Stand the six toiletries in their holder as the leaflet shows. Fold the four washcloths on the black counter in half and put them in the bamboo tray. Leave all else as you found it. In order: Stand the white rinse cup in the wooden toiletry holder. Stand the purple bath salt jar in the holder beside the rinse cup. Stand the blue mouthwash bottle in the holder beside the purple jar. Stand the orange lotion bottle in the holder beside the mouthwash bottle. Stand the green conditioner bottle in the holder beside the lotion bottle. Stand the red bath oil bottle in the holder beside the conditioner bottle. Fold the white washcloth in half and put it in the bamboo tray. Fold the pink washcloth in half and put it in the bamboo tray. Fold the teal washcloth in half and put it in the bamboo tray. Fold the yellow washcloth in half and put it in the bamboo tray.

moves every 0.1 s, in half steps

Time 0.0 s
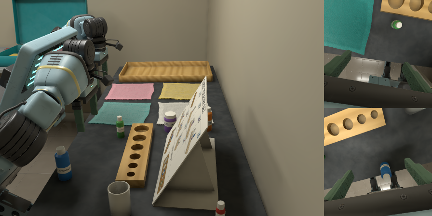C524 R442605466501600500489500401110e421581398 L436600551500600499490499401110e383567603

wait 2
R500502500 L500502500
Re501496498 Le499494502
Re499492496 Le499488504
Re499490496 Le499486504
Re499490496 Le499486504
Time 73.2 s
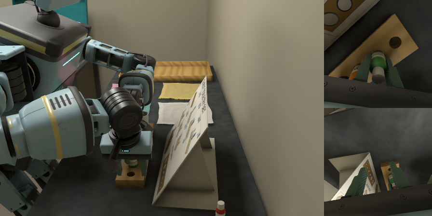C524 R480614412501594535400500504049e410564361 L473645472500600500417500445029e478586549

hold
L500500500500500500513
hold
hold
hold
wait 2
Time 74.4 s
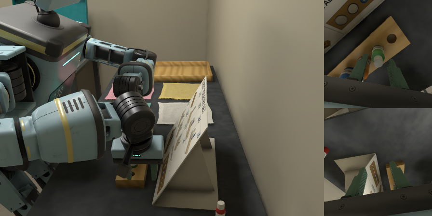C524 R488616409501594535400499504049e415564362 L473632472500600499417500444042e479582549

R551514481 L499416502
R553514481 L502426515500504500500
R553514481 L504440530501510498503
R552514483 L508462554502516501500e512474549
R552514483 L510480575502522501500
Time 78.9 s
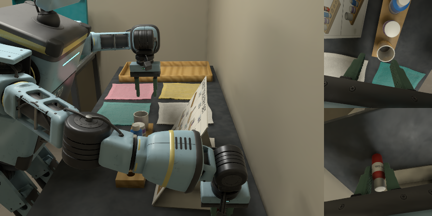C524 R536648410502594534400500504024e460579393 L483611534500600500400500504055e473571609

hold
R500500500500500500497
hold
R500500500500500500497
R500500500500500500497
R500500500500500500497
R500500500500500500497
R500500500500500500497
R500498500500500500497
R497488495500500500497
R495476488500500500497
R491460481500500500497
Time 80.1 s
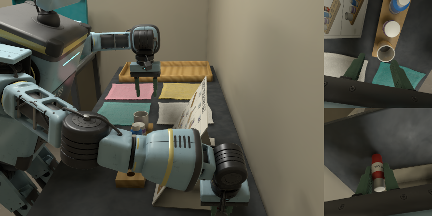C524 R536646409502594534400500504023e460578392 L483611534500600500400500504055e473571609

R484448477500500500497
R465452484500500500497
R444468493500500500497
R428482499502500501497
R420490505502500501497e433484442
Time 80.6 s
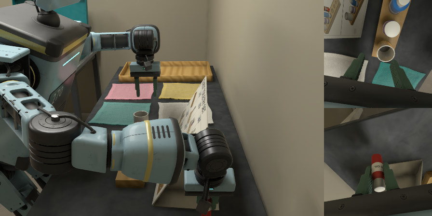C524 R524635406502594534400501504023e448573379 L483611534500600500400500504055e473571609

R417494508499500502497
R417494508499500502497
R417494506502500501497
R417494506502500501497
R417492506499500502497
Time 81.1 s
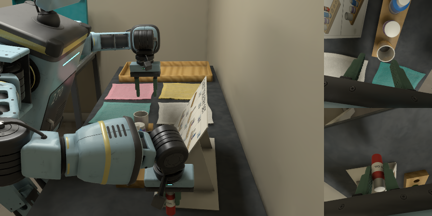C524 R502634408502594534400501504023e428570367 L483611534500600500400500504055e473571609

R417492508
R417494508502500501500
R421494509502500501497
R429494518502498501497
R440496531
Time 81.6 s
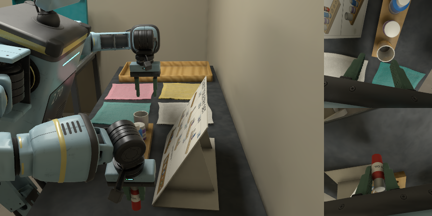C524 R480632411502594534400501504023e410567361 L483610534500600500400500504055e473571609

R459500551499500502497
R479502569499500502497
R488502580499500502497
R490502582500500500497e545502510
R490502582
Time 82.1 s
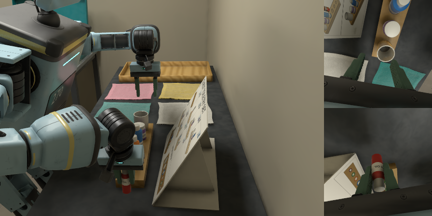C524 R473632430501594534400500504023e415568362 L483610534500600500400500504055e473571609

R490502580500500500497
R490508582
R494512581
R500518577
R504520569502500501497e562514531
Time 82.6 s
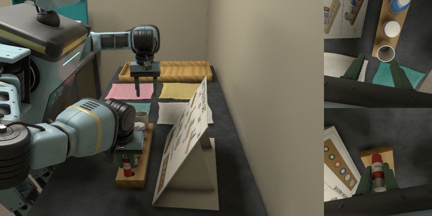C524 R472635452501594534400500504023e431572368 L483611534500600500400500504055e473571609

R505518551502500501497e548510528
R504512532e530508519
R500506515
hold
hold
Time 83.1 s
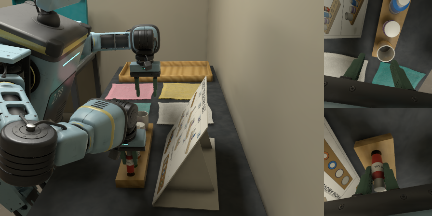C524 R473638460501594534400500504023e439574373 L483610534500600500400500504055e473571609

R500500500
R500500500498500499497
R500504500498500499497
R500506500500500500497
R500508500500500500497
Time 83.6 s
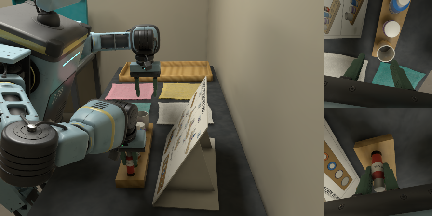C524 R473639460501594534400500504023e439574373 L483611534500600500400500504055e473571609

R501510498500500500497
R500510500500500500497
R500510500500500500497
R500510500500500500497
R500510500500500500497
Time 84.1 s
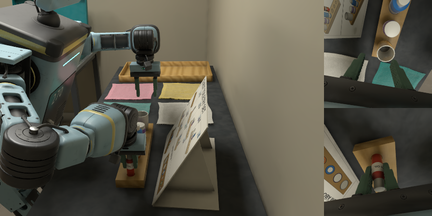C524 R473641460501594534400500504023e439575373 L483611534500600500400500504055e473571609

R500510500500500500497
R500510500500500500497
R500510500501500498497
R500508500501500498497
R500508500500500500497
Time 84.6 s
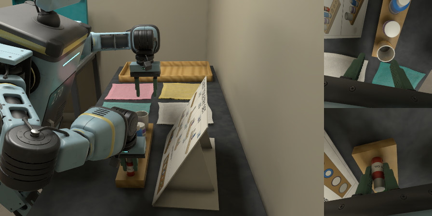C524 R473644460502594534400501504023e439577373 L483610534500600500400500504055e473571609

R500510500
R500510500
R500510500500500500497
R500510500500500500497
R500500500
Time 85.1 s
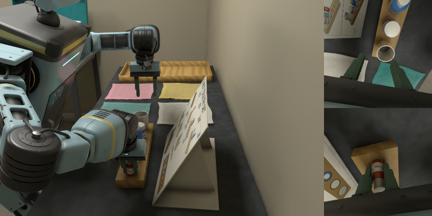C524 R473646460502594534400501504023e439578373 L483610534500600500400500504055e473571609

hold
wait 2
R500500500500500500497
R500500500500500500497
R500500500500500500517
hold
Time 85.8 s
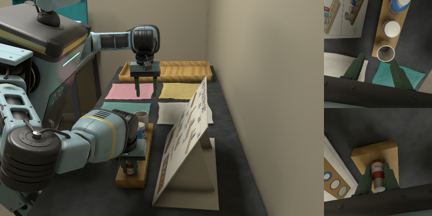C524 R473646460501594534400500504031e439578373 L483611534500600500400500504055e473571609

hold
hold
hold
hold
hold
R501490496
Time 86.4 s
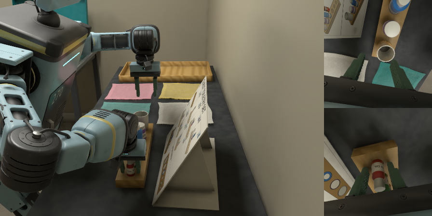C524 R473646460501594534400500504040e439578373 L483611534500600500400500504055e473571609

R501476490
R498454483
R500436479
R500428477
R501426480496500501506
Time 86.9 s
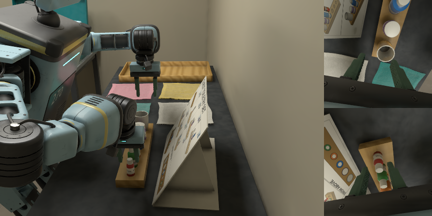C524 R472631454502594534400500504040e434572370 L483610534500600500400500504055e473571609

R508424492487500501500
R515426506481500501506e545460525
R517436521477500502500
R518446534475500501504
R517464552477500500500
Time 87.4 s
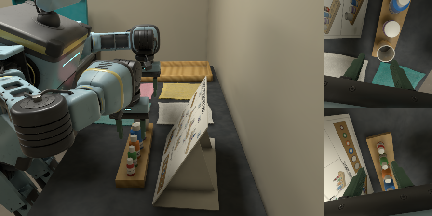C524 R477613459501599515400500504055e447562377 L483611534500600500400500504055e473571609

R517482565481500501503
R516492571483500502500
R515492566484500500500e564474584
R511494551488500499500
R506496533494500500500
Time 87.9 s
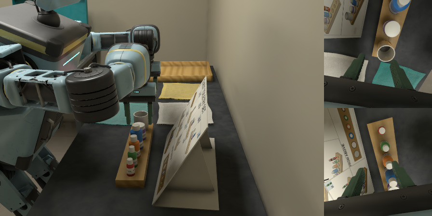C524 R480611475500600501400500504058e465556398 L483610534500600500400500504055e473571609

R502500515
hold
hold
hold
L498498506500496500500
L497496512500488500500
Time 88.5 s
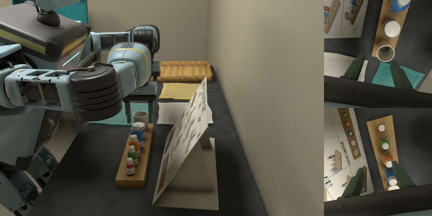C524 R481611477500600501400500504058e467556401 L483610534500600500400500503055e473571609

L494494521500480500500
R500500500498500499500 L493492531500472500500
L492492537500468500500
L491490539500466500500
L492490537500464500500
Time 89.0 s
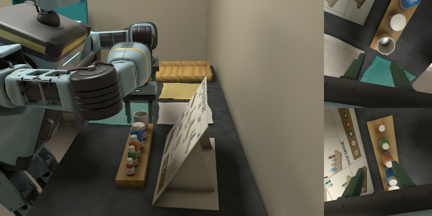C524 R481611477500600500400500504058e467556401 L481608543500600500403500477055e468570617

L492490537500464500500
L490490537499466502500
L489490539499466502500
L491490539500464500500
L492490537500466500500
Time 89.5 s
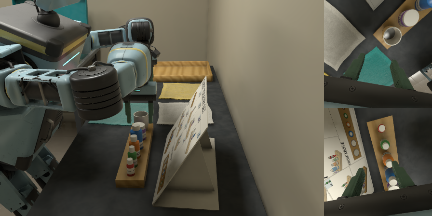C524 R481611477500600500400500504058e467556401 L479605553500600500416500446055e461568626

L492490537500466500500
L492492537500466500500
L492492537500464500500
L490490537500464500503
L490490537500466500500
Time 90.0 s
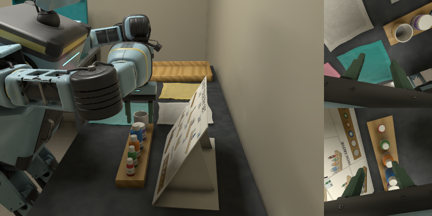C524 R481611477500600500400500504058e467556401 L476603563500600500438500421055e452567634

L491490539499466502500
L491490539499466502500
L492490537500466500500
L492490537502466501500
L492490537502466501500
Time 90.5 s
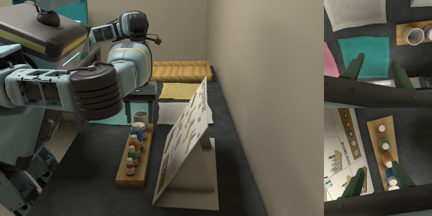C524 R481611477500600500400500504058e467556401 L474600574500600500467500406058e442565641

L492490537500466500500
L490492537500464500500
L491492539500464500500
L491490539500466500500
L492490537500466500500
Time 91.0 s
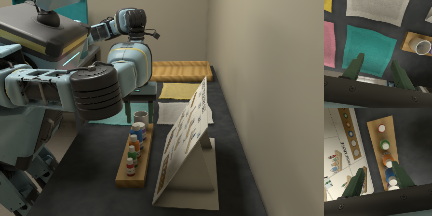C524 R481611477500600500400500504058e467556401 L472597584500600500499500400058e431563647

L492490537500466500500
L492490537500464500500
L492490537500464500500
L492490537500466500500
L492490537500466500500
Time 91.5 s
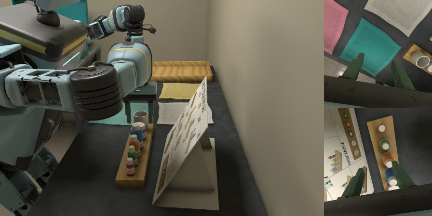C524 R481611477500600500400500504058e467556401 L469595595500600500532500405058e420562650

L491490539500466500500
L489490539500466500500
L490490537500464500500
L492490537500464500500
L494490538500466500500
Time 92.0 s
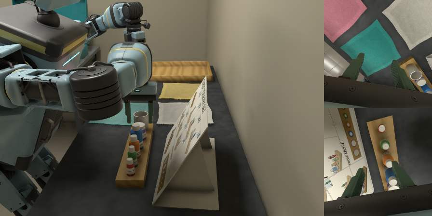C524 R481611477500600500400500504058e467556401 L467592605500600500561500421058e410561652

L492492537500466500500
L491492539500466500500
L492490537500466500500
L492490535500466500500e477502502
L493490533500470500500e479506502
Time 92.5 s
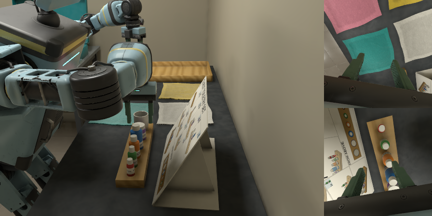C524 R481611477500600500400500504058e467556401 L465589615500600500583500445058e402561653

L495492526500478500500
L495496517500484500500
hold
hold
hold
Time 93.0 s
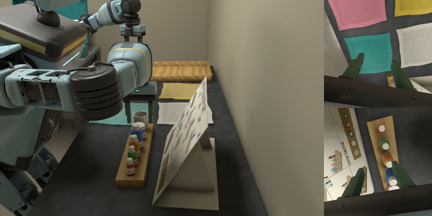C524 R481611476500600500400500504058e467556401 L464588619500600500590500456058e399561653

hold
hold
B500502500
B500505500
B499508500
B499512501
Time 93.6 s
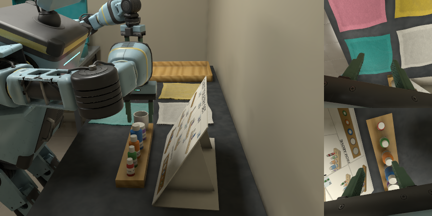C524 R481611479500600500400500504058e467556403 L464588622500600500590500456058e399561654

L499500502 B499515501
B499518501
B499521501
B499524501
B498527502
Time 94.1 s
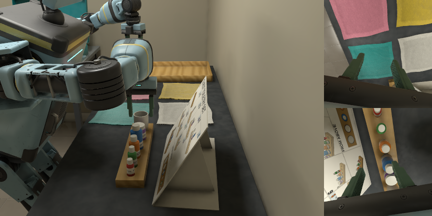C524 R480611491500600500400500504058e467556414 L463588633500600500590500456058e399561665

B498529502
B498531502
B498533501
B498535502
B498537502
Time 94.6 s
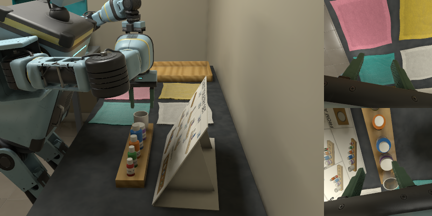C524 R480611509500600500400500503058e467556432 L462588652500600500590500457058e397561682

B498538502
B497538502
B497539502
B498539502
B498538502
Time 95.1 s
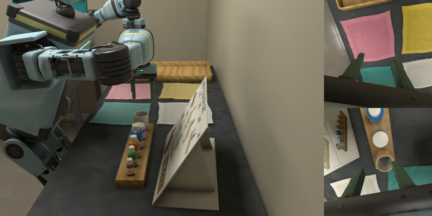C524 R479611531500600500400500502058e467556453 L460588674500600500590500457058e395561704

B497538502
B497538502
B498537502
B498535502
B498534502
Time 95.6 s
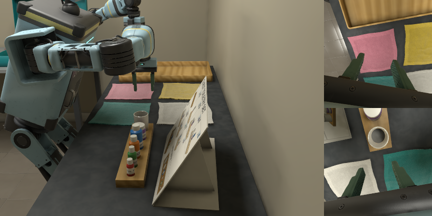C524 R479611552500600500400500502058e467556474 L458588695500600500591500458058e393561724

B498532502
B498530502
B498527501
B499524501
B499522501
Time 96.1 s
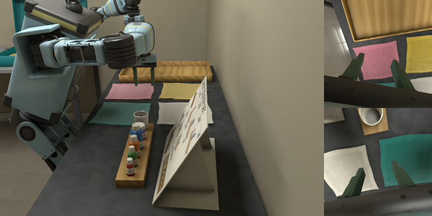C524 R478611568500600500400500501058e467556491 L457588710500600500591500458058e391561740

B499519501
B499516501
B499513501
B499509501
B500506500
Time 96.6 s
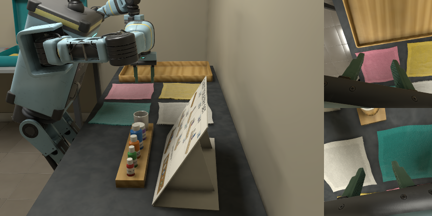C524 R478611576500600500400500501058e467556499 L456588718500600500591500459058e390561748

hold
hold
hold
hold
hold
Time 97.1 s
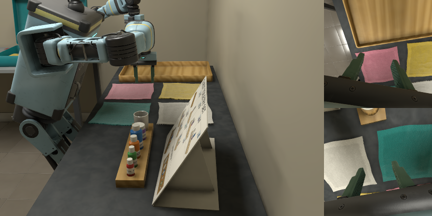C524 R478611576500600500400500501058e467556500 L456588718500600500591500459058e391561749

hold
hold
hold
R502502499 L504502493500504500500
R506502500 L508506486500512500500
R511504499 L516512473500520500500
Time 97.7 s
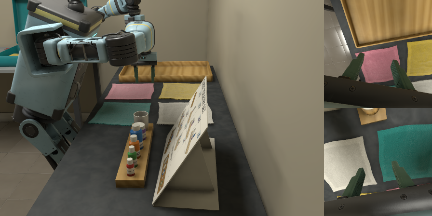C524 R478611576500600500400500501058e467556500 L457589716500600500589500455058e392561749

R516508496 L523516463500528500500
R518510495 L529516456500534500500
R519508497 L529516454500534500500
R518508497 L529518456500534500500
R518508497 L529520456500536500500
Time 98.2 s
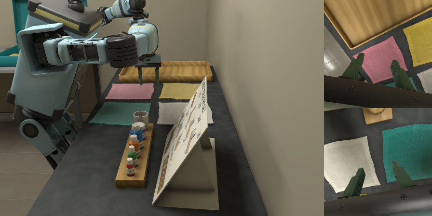C524 R483613575500600500400500501058e467558500 L464593705500600500572500431058e404562748

R518508497 L527518454500536500500
R519508497 L527518454500534500500
R519508497 L529518454500534500500
R518508497 L529518454500534500500
R518510497 L529518456501534498500
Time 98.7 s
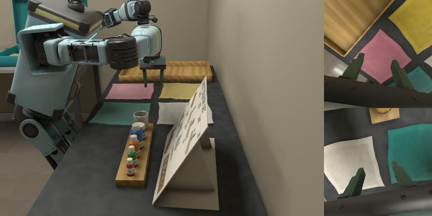C524 R488615574500600500400500501058e467559500 L472598692500600500545500411058e419564745

R519510497 L529518456499534498500
R519508497 L527518454498536499500e549502480
R518508497 L529518454500536500500
R518508497 L529516454500534500500
R518508497 L529518456500534500500
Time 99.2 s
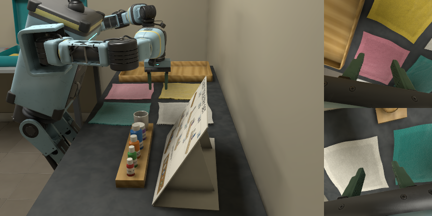C524 R493618573500600500400500501058e468561500 L479603680500600500514500401058e433566739

R519508497 L529518456501534498500
R519508497 L527518455501534498500
R518508497 L529518454500534500500
R518508497 L529518454500536500500
R520508495 L529518454500536500500
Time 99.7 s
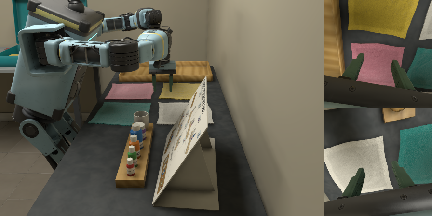C524 R498620572500600500400500501058e468562501 L487609667500600500480500402058e446569731

R520508495 L529518454500534500500
R518508497 L529518454501534498500
R518510497 L527518455501534498500
R518510497 L529518456500534500500e535502464
R518508497 L529518454500534500500
